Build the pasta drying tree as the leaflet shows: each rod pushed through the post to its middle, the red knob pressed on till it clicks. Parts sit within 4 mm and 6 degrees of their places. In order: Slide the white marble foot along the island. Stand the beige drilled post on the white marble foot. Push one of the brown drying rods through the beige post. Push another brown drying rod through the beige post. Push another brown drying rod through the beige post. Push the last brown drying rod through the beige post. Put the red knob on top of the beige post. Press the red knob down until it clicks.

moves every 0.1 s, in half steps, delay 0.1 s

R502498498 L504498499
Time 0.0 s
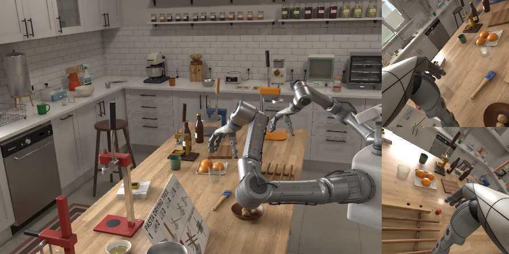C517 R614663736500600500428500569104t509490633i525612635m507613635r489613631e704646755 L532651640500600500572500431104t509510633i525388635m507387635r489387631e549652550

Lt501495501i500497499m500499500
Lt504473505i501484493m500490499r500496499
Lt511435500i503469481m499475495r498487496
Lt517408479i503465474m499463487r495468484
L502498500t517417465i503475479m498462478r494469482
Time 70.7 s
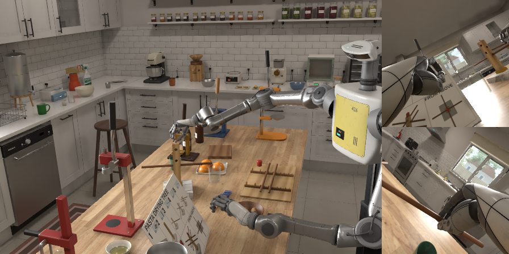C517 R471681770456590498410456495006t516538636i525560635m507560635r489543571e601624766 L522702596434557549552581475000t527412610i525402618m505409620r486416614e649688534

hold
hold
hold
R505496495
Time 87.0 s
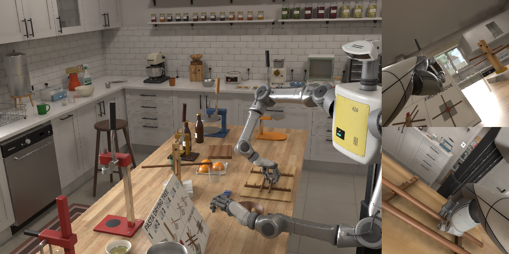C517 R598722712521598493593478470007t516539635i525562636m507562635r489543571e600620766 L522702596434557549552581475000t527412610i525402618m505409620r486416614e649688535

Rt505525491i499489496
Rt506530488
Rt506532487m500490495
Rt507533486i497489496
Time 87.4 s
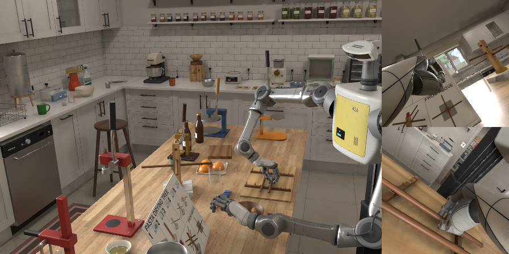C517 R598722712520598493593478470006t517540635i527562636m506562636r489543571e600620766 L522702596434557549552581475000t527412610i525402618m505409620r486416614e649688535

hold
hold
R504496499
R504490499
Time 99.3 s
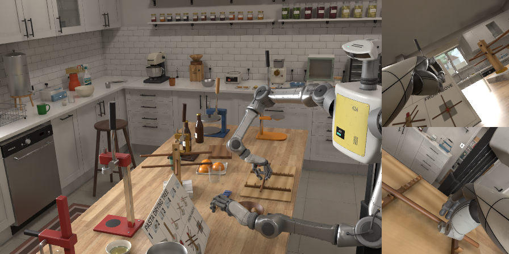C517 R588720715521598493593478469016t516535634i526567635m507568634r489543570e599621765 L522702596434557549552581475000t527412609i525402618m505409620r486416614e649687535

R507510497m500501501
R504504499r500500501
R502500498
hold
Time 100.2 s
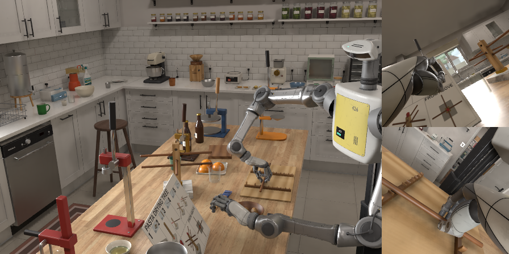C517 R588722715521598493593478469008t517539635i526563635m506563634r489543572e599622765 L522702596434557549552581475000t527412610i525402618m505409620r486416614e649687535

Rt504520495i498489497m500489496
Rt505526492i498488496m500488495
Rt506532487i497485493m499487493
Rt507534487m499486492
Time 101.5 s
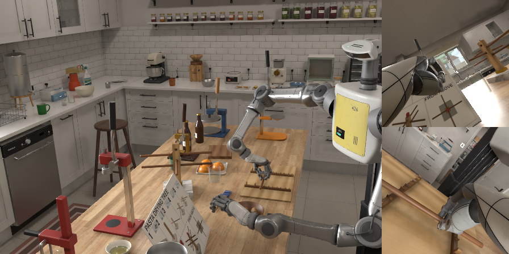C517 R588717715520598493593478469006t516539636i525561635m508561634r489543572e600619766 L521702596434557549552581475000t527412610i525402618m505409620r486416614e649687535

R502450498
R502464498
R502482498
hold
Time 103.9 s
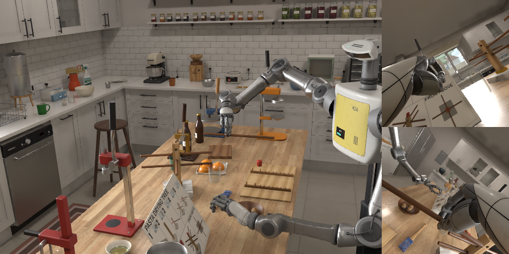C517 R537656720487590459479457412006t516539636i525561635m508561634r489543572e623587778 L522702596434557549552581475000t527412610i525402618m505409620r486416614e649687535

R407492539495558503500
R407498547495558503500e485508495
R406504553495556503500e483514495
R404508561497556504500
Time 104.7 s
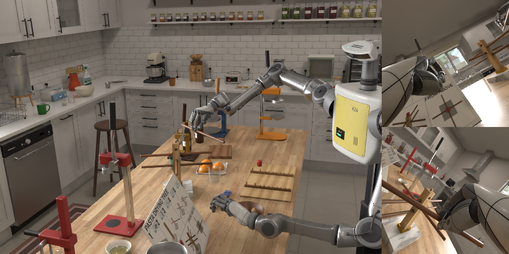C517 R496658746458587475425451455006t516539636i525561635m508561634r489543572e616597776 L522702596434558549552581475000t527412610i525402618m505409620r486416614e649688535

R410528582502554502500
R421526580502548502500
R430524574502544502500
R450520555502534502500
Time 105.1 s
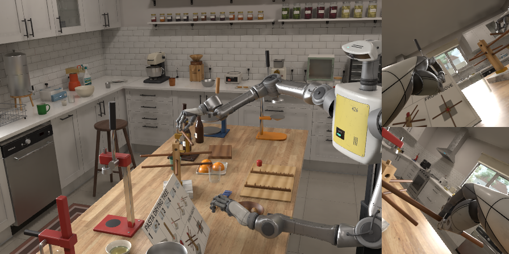C517 R478663763451587490415450484006t516539636i525561635m508561634r489543572e609614773 L521702596434558549552581475000t527412610i525402618m505409620r486416614e649688535

R469512535502522502500
R487504516504512503500
hold
hold
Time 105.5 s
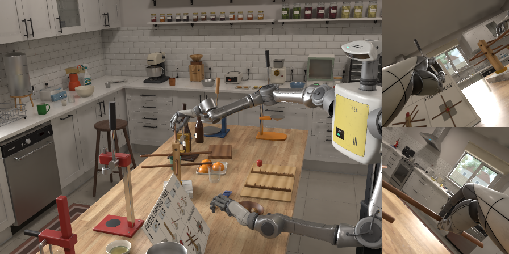C517 R472666770450586498414450495006t516539636i525561635m508561634r489543572e606621770 L521702596434558549552581475000t527412610i525402618m505409620r486416614e649688535

hold
hold
hold
R503496496
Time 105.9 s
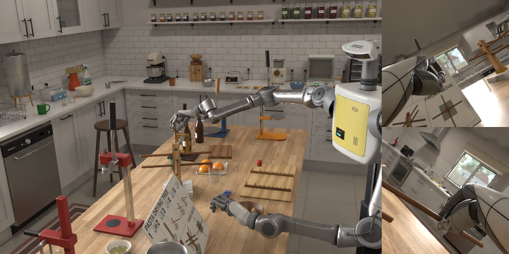C517 R472666770449586498414449495006t516539636i525561635m508561634r489543572e606622770 L522702596434557549552581475000t527412610i525402618m505409620r486416614e649688535

R503496495
hold
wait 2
R505496497
R507496493
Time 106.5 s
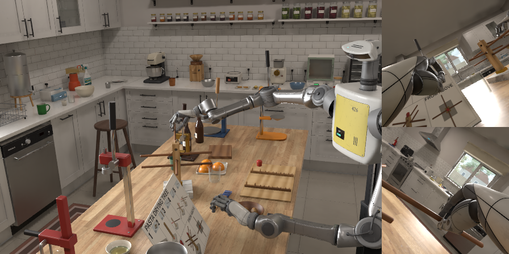C517 R472666770449586498414449495006t516539636i525561635m508561634r489543572e606622770 L522702596434557549552581475000t527412610i525402618m505409620r486416614e649688535

R508496489498500500500
R509498485
R507498483
R508498479
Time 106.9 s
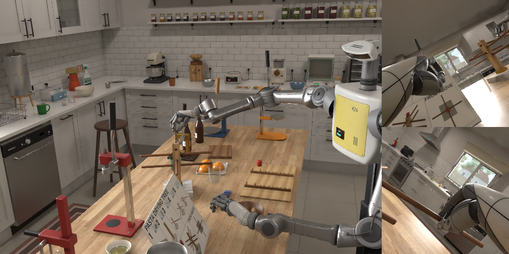C517 R472666768450586497414450496006t516539636i525561635m508561634r489543572e607624770 L522702596434557549552581475000t527412610i525402618m505409620r486416614e649688535

R506496479
R506498481
R505498485
R504498489
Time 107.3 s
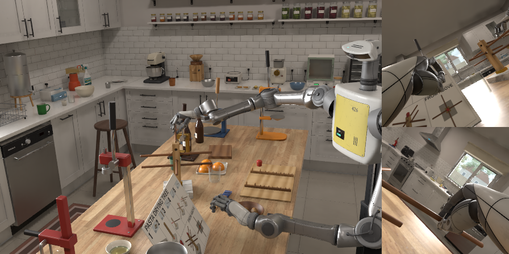C517 R473666764450586497414450496006t516539636i525561635m508561634r489543572e608625770 L522702596434557549552581475000t527412610i525402618m505409620r486416614e649688535

hold
R503496496500500502500
hold
hold
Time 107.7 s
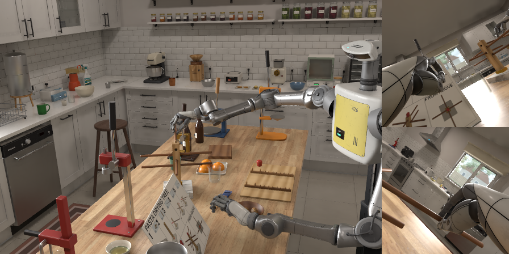C517 R473666764449586497414449496006t516539636i525561635m508561634r489543572e608627770 L522702596434557549552581475000t527412610i525402618m505409620r486416614e649688535

hold
hold
R506496499
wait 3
R504498493
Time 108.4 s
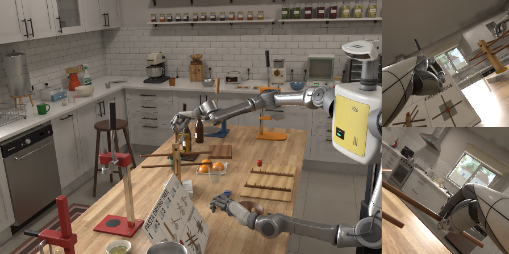C517 R473666764449586497414449496006t516539636i525561635m508561634r489543572e608626770 L522702596434557549552581475000t527412610i525402618m505409620r486416614e649688535

R505498485
R506498469
R508498451500500498500
R507498432
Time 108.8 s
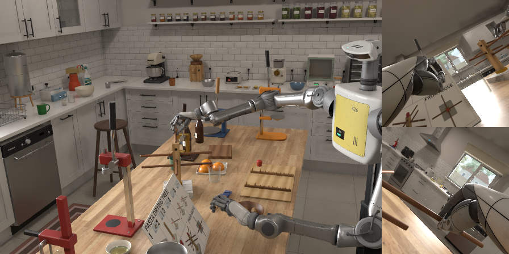C517 R473666760449586497414449496006t516539636i525561635m508561634r489543572e608628770 L522702596434557549552581475000t527412610i525402618m505409620r486416614e649688535

R508496420
R508498416
R509500414
R509498414
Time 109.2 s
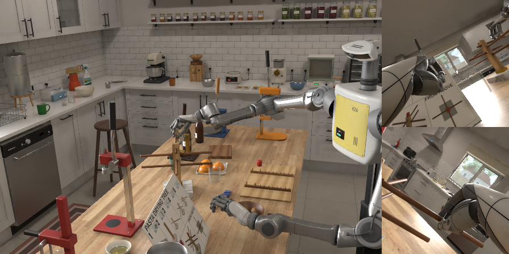C517 R474667744450586498414450496006t516539636i525561635m508561634r489543572e607634768 L522702596434557549552581475000t527412610i525402618m505409620r486416614e649688535

R509498414
R509498414e479530471
R508498418e479526471
R508498430e481522474
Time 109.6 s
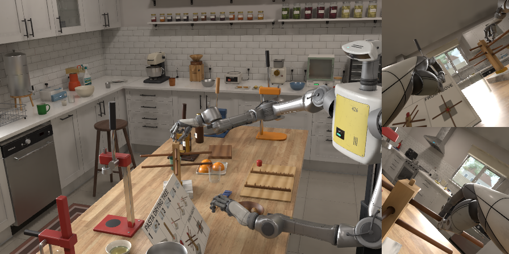C517 R475667726450586498414450496006t516539636i525561635m508561634r489543572e605641763 L522702596434557549552581475000t527412610i525402618m505409620r486416614e649688535

R507498444e484516478
R507498463
R504498478
R504498491
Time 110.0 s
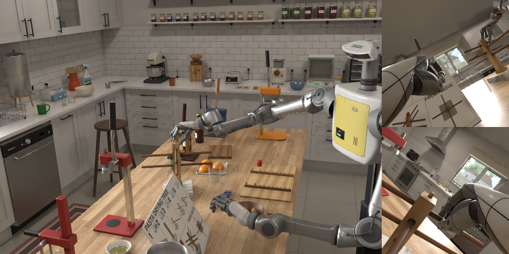C517 R475667716450586498414450496006t516539636i525561635m508561634r489543572e601645759 L522702596434557549552581475000t527412610i525402618m505409620r486416614e649688535

hold
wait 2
R504494499t501504499i499496499m499496499
Rt500501500i500499500m500499500
R504494499t500500499i500501500m500501500
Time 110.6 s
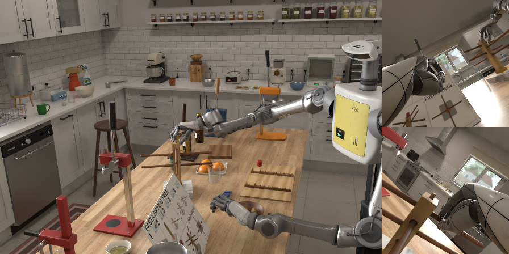C517 R475667716450586497414450496007t516537636i525561635m508561634r489543572e601645759 L522702596434557549552581475000t527412610i525402618m505409620r486416614e649688535

R507494497t500501500
R507492497t500501500i500501500m500501500
R506490499t500500499i500501500m500501500
R510484500t500497499i500505500m500505500
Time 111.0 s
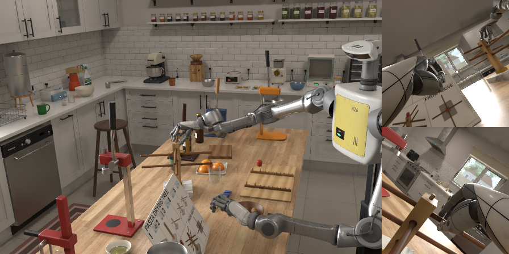C517 R476666716450586497414450496010t516536637i525563635m508562635r489543572e602644759 L522702596434557549552581475000t527412610i525402618m505409620r486416614e649688535

R518476500t499492498i500508500m500509500
R532474504500502500500t499491499i500511500m499511501
R547476511500506500500t499492499i500511500m499512501
R566494527500514500500t499492499i500511500m499511500
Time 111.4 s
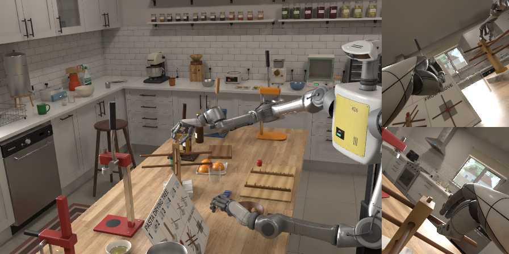C517 R480662717450586498414450497028t515528635i525573635m507573635r489543572e605642763 L521702596434557549552581475000t527412610i525402618m505409620r486416614e649688535

R579514542500522498500t499491500i501511500m500511500
R589536556499532496500t498490500i501511500m500511500e562522527
R593546567499542494500t498490500i500511500m500511500e563526523
R592552573498548491500t498490500i500511500m500511500e560528516
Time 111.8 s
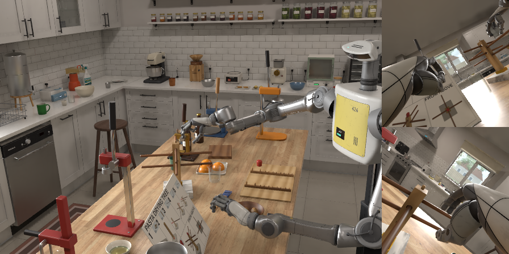C517 R497666726451587506414451513054t513517634i526587635m507588635r489543572e619646769 L522702596434557549552581475000t527412610i525402618m505409620r486416614e649688535

R589552575496548489500t499491500i500508500m500508500
R589552575494550489500i500504500m500504500
R593552577494550487500i500500499m499500500
R593550575493550486500i500498500m500498500e548522505
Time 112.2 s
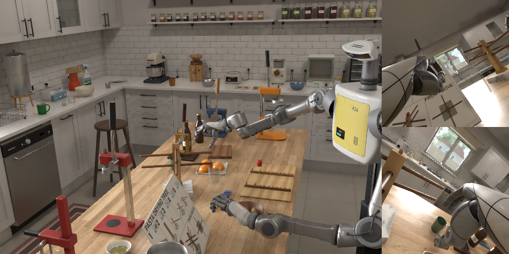C517 R515677742461591517421458544073t512508634i526596636m507597635r489543572e632652771 L522702596434557549552581475000t527412610i525402618m505409620r486416614e649688535

R596548574491548486500e547516507
R598548572489548484500e550516506
R601548569487546483500e553518502
R604546563487544485500e559516501
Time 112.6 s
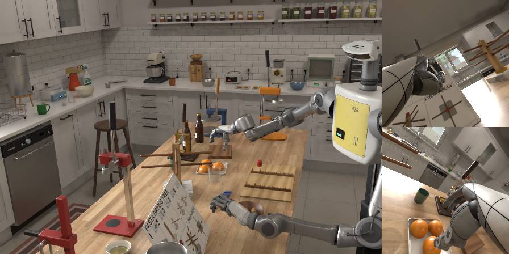C517 R536687758476595520436470571071t511507634i526594636m507595635r489543572e644655773 L522702596434557549552581475000t527412610i525402618m505409620r486416614e649688535

R609544558487540485500e567516501
R614540553487536485500e573512500
R619538546486534487500e582508500
R623534537490528490500e590504497
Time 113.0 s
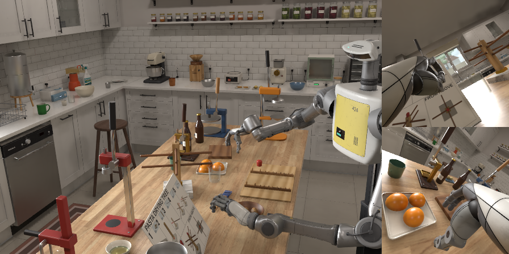C517 R555695768488598514453482586071t511507634i526594636m507595635r489543572e656657773 L522702596434557549552581475000t527412610i525402618m505409620r486416614e648688535

R625530529492524490500e595502494
R619524517493518493500e596498490
R608520509495512495500e590492489
R581514502e569488491
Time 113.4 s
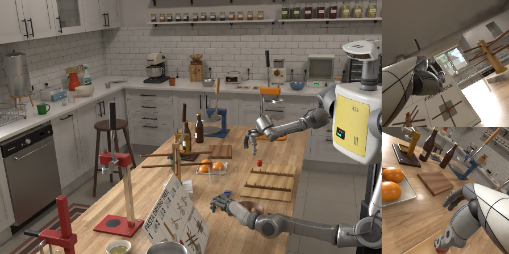C517 R583702773496600508468491594071t511507634i526594636m507595635r489543572e681656771 L522702596434557549552581475000t527412610i525402618m505409620r486416614e648688535

R553508500498504498500
R527502499
hold
hold
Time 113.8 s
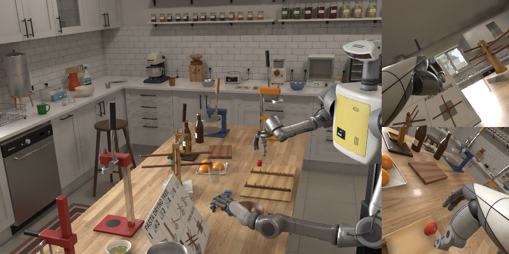C517 R592704773497600507471492595071t511507634i526594636m507595635r489543572e687655770 L522702596434557549552581475000t527412610i525402618m505409620r486416614e648688535

hold
hold
hold
R502506498t500502500i500497500m500496500
R502514500t501504500i500495500m500495500
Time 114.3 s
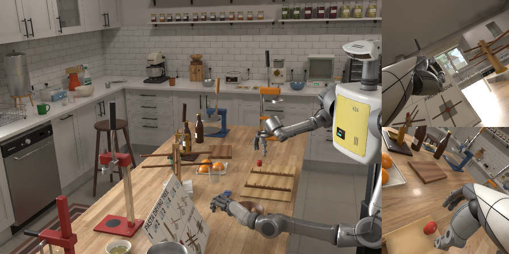C517 R593705773497600507471493595070t511507634i526594636m507594635r489543572e687655769 L522702596434557549552581475000t527412610i525402618m505409620r486416614e648688535

R502528500m500495500
R502538502t501504500i500495500m500495500
R502546500t501503500i500495500m500495500
R502544502t501504500i500495500m500495500e497512493
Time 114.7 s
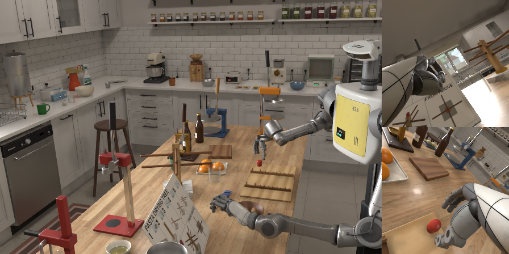C517 R592711774498600507471493595060t512512634i526588636m507588635r489543572e688658768 L522702596434557549552581475000t527412610i525402618m505409620r486416614e648688535

R502538500t501504500i500495500m500495500
R500530500t501504500i500495500m500495500
R502522500t501504500i500495500m500495500
R502512500t501504500i500495500m500495500
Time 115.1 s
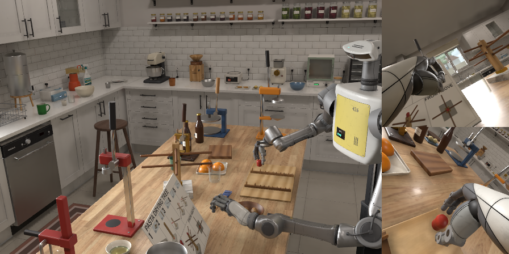C517 R592719774498600507471493595049t513516634i526581636m507581635r489543572e687660766 L522702596434557549552581475000t527412610i525402618m505409620r486416614e648688535

R502504498t501504500i500494500m500495500
R502500498t501504500i500494500m500495500
Rt501504500i500494500m500495500
Rt501504500i500494500m500495500
